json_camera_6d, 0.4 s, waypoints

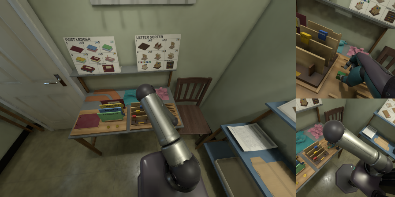R 78 153 928, -36 43 82, -10 -90 43, 11, tips 15 28 125, 15 65 125, 6 43 74, -10 40 66, -22 39 59. Base. Camera 868, 0 -67 -75
{"arm": {"position": [0.078, 0.153, 0.928], "rotation": [-0.926, -0.073, -0.369, -0.100, -0.898, 0.429], "gripper": 0.011, "thumb": [0.015, 0.028, 0.125], "index": [0.015, 0.065, 0.125], "middle": [0.006, 0.043, 0.074], "ring": [-0.010, 0.040, 0.066], "little": [-0.022, 0.039, 0.059]}, "base": [0.000, 0.000, 0.000]}

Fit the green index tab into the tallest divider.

{"arm": {"position": [0.078, 0.166, 0.943], "rotation": [-0.927, -0.073, -0.369, -0.100, -0.898, 0.429], "gripper": 0.011, "thumb": [0.015, 0.028, 0.125], "index": [0.015, 0.065, 0.125], "middle": [0.007, 0.043, 0.073], "ring": [-0.010, 0.040, 0.065], "little": [-0.021, 0.039, 0.059]}, "base": [0.000, 0.000, 0.000]}
